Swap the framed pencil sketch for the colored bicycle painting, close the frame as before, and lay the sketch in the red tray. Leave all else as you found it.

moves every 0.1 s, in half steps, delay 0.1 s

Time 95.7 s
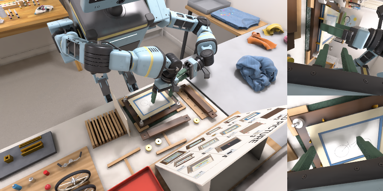C549 R518672393486599491416483449101e455593375 L536657412417527451477404486032e589636516

R497480498
R495478497
R495474497
R493474496
R493476496
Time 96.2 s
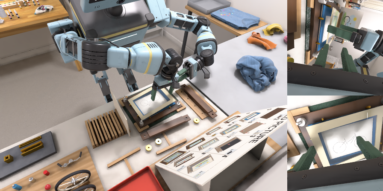C549 R517666393486599491416483449101e454591375 L536657412417527451477404486032e589636516

R493476496 L495502497
R493480496 L474504485
R493486496 L451510470e500520463
R495492497 L431518459e497528448
L425520458e494532441
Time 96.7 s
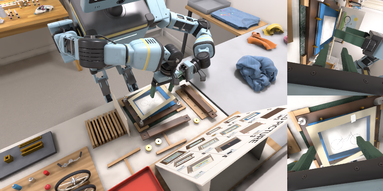C549 R517661392486599491416483449101e452588375 L527659406417527451477404486032e589641508

L444516468e494524458
L470510483e497512477
L490504494
hold
hold
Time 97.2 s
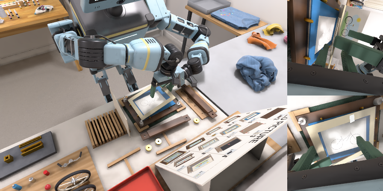C549 R517661392486599491416483449101e452588375 L518661401417527451478404486032e588644502

L500500500500500500475
hold
hold
hold
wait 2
L500500500500500500527
